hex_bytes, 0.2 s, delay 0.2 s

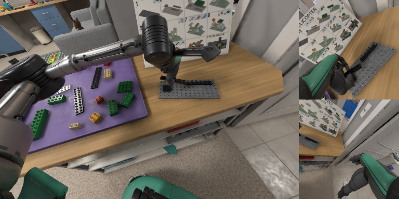R 369 69 32, 0 100 0, 35 0 93, 96, tips 15 -12 123, 21 106 124, 4 106 125, -13 107 122, -28 104 102. L 49 296 304, 0 100 -1, -35 -1 -94, 4, tips 18 -33 107, 18 -59 108, 7 -45 63, -10 -43 56, -22 -42 51. Base. Camera 348, -10 79 60, 99 13 0

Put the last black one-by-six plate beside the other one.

8008008008008008000008008008008008008008008008008008008008008008009D581D85B7FF8006EBFFF800800800800800800800800800800800800800800800800800800
